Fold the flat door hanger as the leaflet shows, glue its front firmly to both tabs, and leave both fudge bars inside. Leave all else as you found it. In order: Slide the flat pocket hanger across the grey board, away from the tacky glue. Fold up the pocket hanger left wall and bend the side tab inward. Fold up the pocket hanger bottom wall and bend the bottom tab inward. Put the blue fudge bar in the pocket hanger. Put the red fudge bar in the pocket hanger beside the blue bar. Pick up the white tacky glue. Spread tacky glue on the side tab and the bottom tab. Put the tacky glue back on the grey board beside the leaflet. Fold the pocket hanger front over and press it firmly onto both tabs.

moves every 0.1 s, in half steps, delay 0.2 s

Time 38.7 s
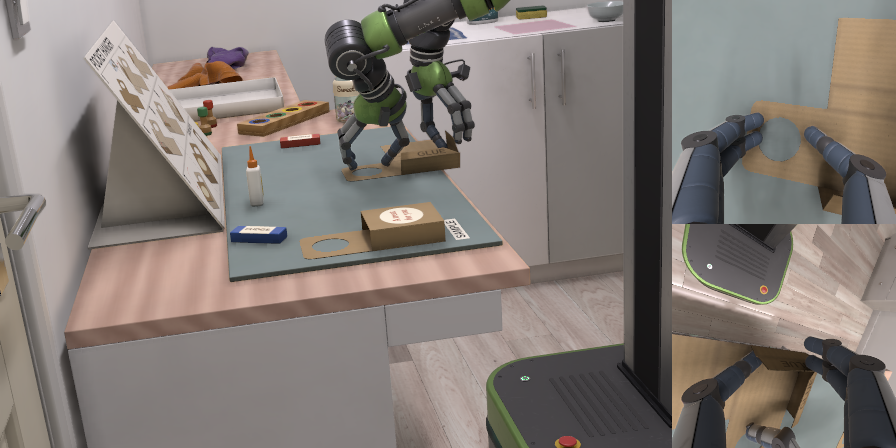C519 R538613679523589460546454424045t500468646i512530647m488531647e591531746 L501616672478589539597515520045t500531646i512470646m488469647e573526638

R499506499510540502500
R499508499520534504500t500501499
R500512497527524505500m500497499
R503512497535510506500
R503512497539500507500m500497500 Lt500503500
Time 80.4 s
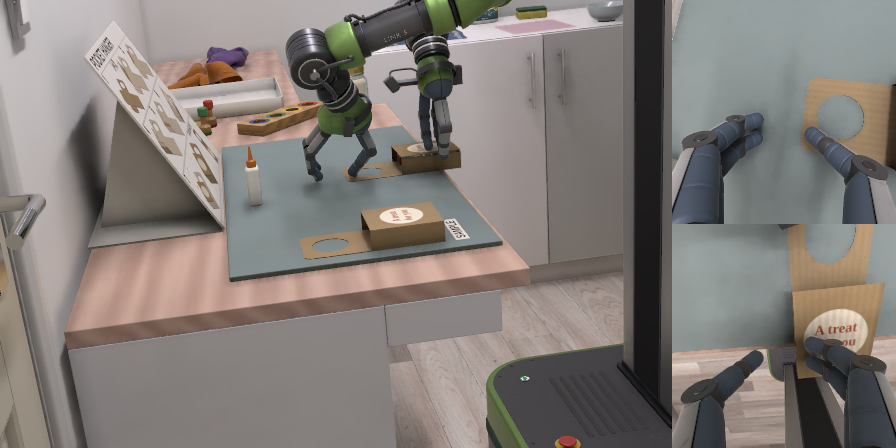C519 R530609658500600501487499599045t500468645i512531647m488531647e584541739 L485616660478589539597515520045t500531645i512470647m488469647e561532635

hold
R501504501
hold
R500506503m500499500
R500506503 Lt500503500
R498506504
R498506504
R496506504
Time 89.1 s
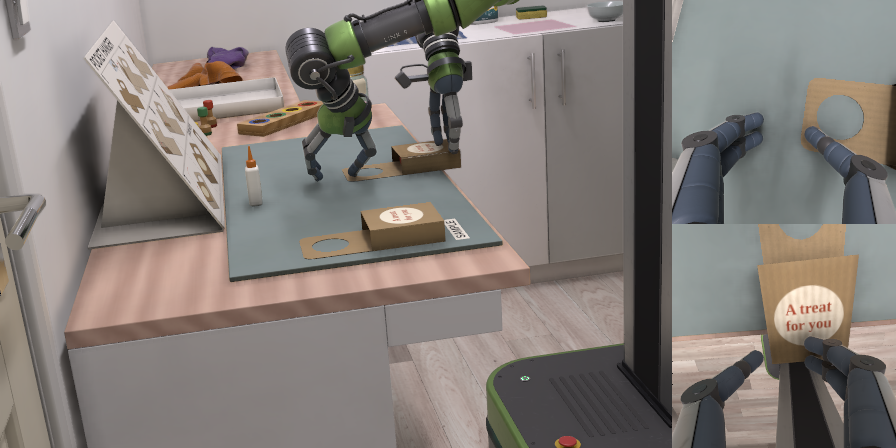C519 R536610666500600500487500599045t500468645i512530647m488530647e591541747 L485616660478589539597515520045t500532646i512470647m488469647e561532635

R549504542499528501500m500500499 L506452489502500514500t500499500
R549518547499526501500m500499499 L508444485504500519500t500498499
R532532541 L508442479503500521500
R509538524500508500500 L507444475503500524500t500498499
R486530508 L505448476505500523500
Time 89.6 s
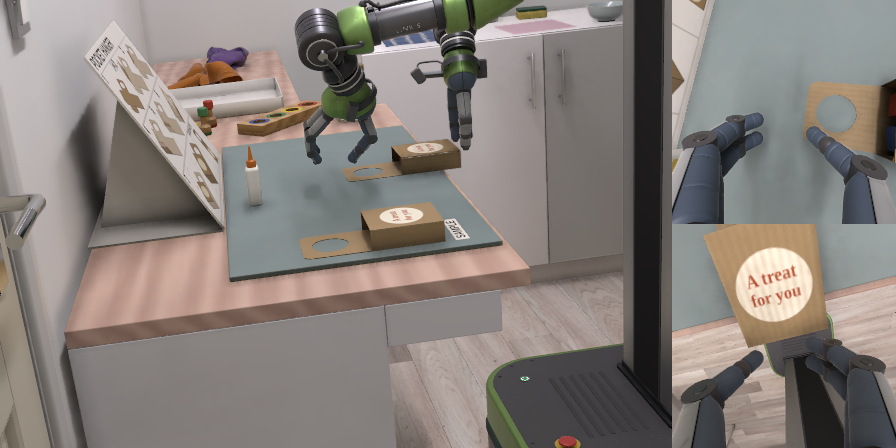C519 R544611674500600500504500600045t500468645i512531647m488531647e598540756 L486607657470586540595524521046t500533646i512470647m488469647e569535634

R472518499 L504456477503500521500
R463506496 L505466485504500516500
R461502496 L505478490502500511500
R459500494 L504486496
R459500494
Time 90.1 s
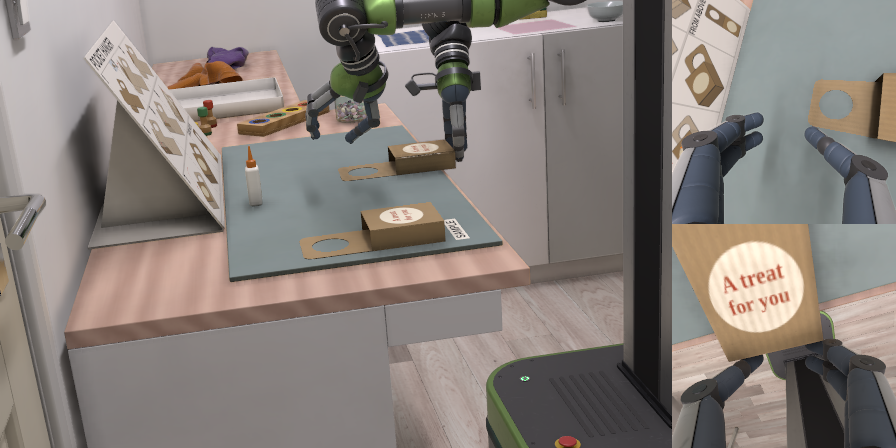C519 R539616675500600500505500600045t500468645i512531647m488531647e598540755 L487597653457580542590537521045t500532645i512470647m488469647e580539633

R465500494
R472498496 L500500500
R492494500
R508488503
R521476511
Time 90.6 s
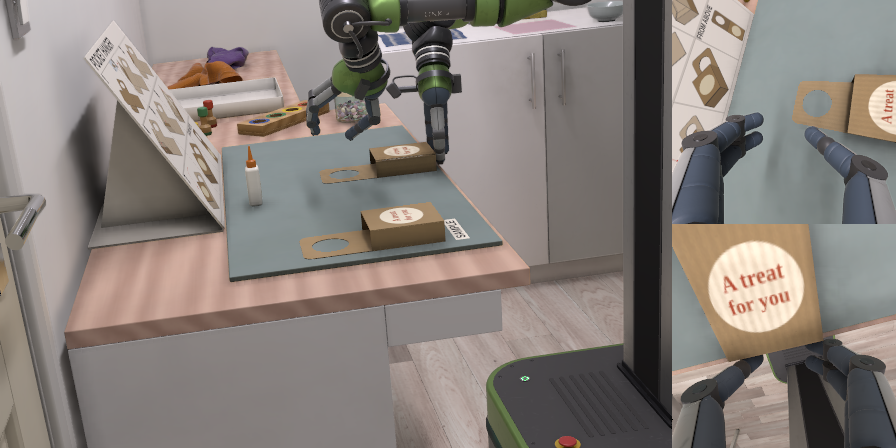C519 R531616674500600500505500600045t500468645i512531647m488531647e594541750 L487596652456579543590539521045t500532645i512470647m488469647e581539633

R523464522
R516450537
R504438548
R496430555
R494430555
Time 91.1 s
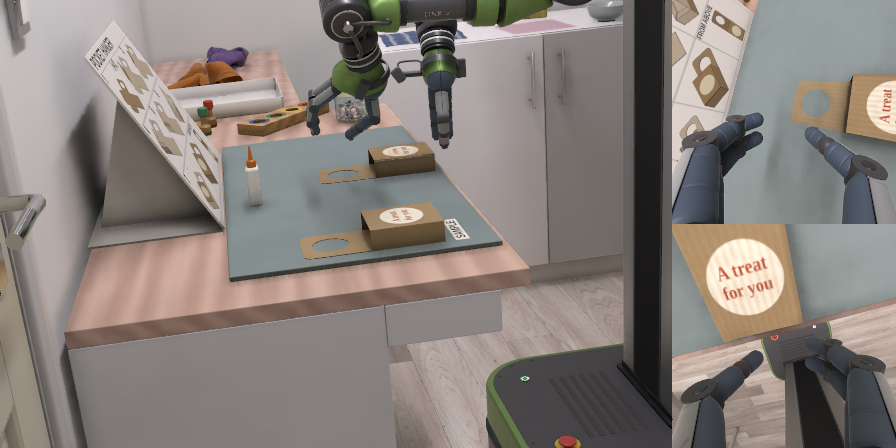C519 R534609679500600500505500600045t500468645i512531647m488531647e598541753 L487596652456579543590539521045t500532645i512470647m488469647e581539633

R495440548
R499456537
R499474520
R501488510
hold
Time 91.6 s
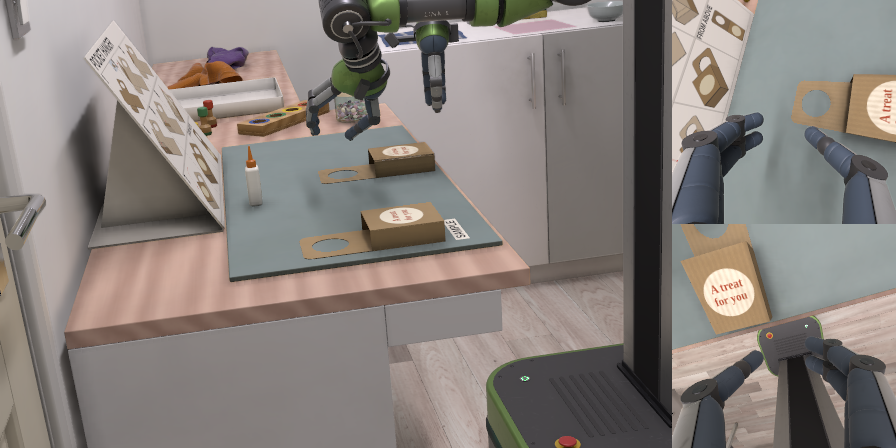C519 R533596689500600499506501600045t500468645i512531647m488531647e605539756 L487596652456579543590539521045t500532645i512470647m488469647e581539633

hold
hold
hold
hold
hold
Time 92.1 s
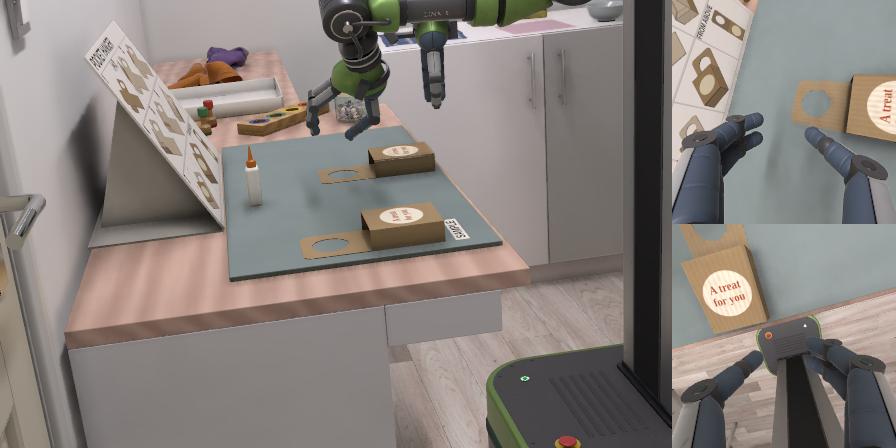C519 R533595690500600500505500600045t500468645i512531647m488531647e605539756 L487596652456579543590539521045t500532645i512470647m488469647e581539633

hold
hold
hold
hold
hold
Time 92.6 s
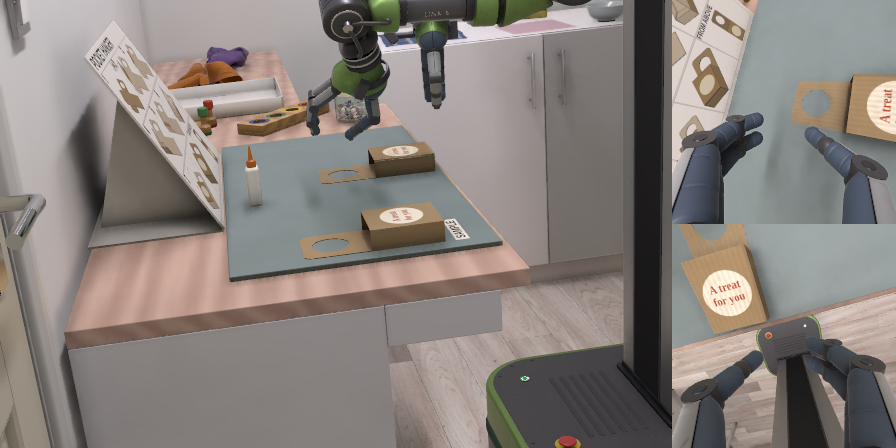C519 R533595690500600500505500600045t500468645i512531647m488531647e605539756 L487596652456579543590539521045t500532645i512470647m488469647e581539633

done
